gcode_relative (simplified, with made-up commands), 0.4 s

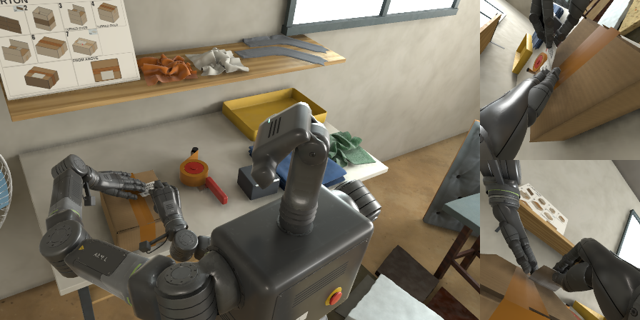R 533 29 948, 90 -15 -40, 40 -6 92, 0, tips 15 41 124, 21 51 126, 4 53 124, -12 47 121, -27 49 109. L 621 126 885, 21 -7 -97, 7 100 -6, 30, tips 56 -104 74, 27 -144 96, 4 -154 101, -17 -142 101, -40 -123 85. Base. Camera -330 449 1805, 60 -53 -60, -60 -79 10

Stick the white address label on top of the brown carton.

T1 G91 G1 X0.0 Y0.0 Z0.0 A0.0 B0.0 C0.0 S0.7
T1 M100 (thumb) -1.4 -8.5 2.4
T1 M100 (index) 0.0 5.2 2.1
T1 M100 (middle) 0.2 4.8 1.0
T1 M100 (ring) 0.5 3.1 -0.8
T1 M100 (little) 0.1 3.2 0.0
T2 G91 G1 X0.0 Y0.0 Z0.0 A0.0 B0.0 C0.0 S27.6
T2 M100 (index) 0.1 0.5 1.4
T2 M100 (middle) 0.2 -0.7 -1.1
